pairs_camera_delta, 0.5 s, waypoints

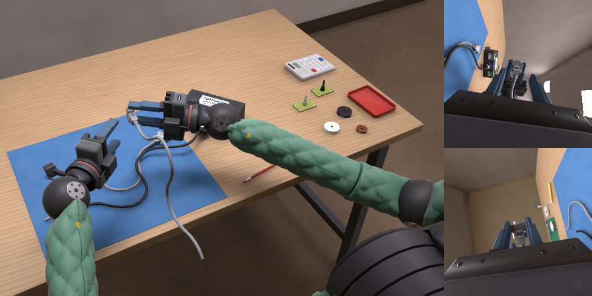R -207 -83 1190, -99 -10 1, -7 75 66, 31. L -242 -31 1125, 27 -62 73, 7 -75 -66, 50. Camera 948, 2 -73 -68

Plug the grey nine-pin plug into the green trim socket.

R: position x=+0 y=+0 z=+0 rotation rx=-0.1 ry=+0.0 rz=+0.0 grip=-10 | L: position x=+39 y=-31 z=+42 rotation rx=+0.4 ry=-1.2 rz=-1.3 grip=-4
